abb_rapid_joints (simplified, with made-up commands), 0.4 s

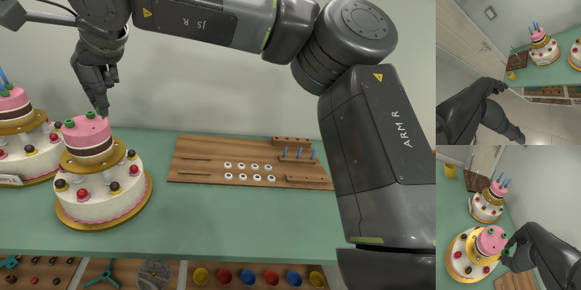R joints 135 28 -104 86 -86 71 -131, 577 -88 268, -1 -1 -100, 98 18 -1, 5, tips 15 33 124, 16 60 126, 7 45 65, -10 41 58, -22 41 52. L joints 149 65 -98 94 96 -94 28, 462 373 355, 0 0 -100, -100 0 0, 96, tips 15 12 123, 21 -106 124, 4 -106 125, -13 -107 122, -28 -104 102. Torso joints 197. Base. Head -35 30. Camera 141 -50 475, 63 -50 -59, -57 -82 8
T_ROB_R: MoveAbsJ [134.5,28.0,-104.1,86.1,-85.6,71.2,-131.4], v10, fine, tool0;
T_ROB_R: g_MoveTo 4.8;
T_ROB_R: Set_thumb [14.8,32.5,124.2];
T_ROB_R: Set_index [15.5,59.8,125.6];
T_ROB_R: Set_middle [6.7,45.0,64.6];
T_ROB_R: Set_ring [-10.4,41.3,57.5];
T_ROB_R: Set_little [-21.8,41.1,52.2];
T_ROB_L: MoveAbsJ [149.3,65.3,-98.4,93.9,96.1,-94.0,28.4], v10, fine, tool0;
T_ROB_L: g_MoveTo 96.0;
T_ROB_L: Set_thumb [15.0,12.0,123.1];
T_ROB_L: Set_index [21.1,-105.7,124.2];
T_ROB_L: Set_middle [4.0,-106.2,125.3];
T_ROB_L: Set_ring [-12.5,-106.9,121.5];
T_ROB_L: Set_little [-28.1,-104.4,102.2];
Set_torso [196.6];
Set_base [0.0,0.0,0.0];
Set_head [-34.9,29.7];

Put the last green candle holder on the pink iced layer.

T_ROB_R: MoveAbsJ [132.8,25.0,-104.6,83.9,-86.3,68.5,-130.9], v80, fine, tool0;
T_ROB_R: g_MoveTo 0.0;
T_ROB_R: Set_thumb [15.0,40.2,122.3];
T_ROB_R: Set_index [16.5,52.2,123.4];
T_ROB_R: Set_middle [6.6,45.0,64.4];
T_ROB_R: Set_ring [-10.6,41.4,57.5];
T_ROB_R: Set_little [-21.2,40.7,52.3];
T_ROB_L: MoveAbsJ [149.4,65.3,-98.4,93.9,96.2,-94.1,28.4], v10, fine, tool0;
Set_base [-0.2,-0.1,0.0];
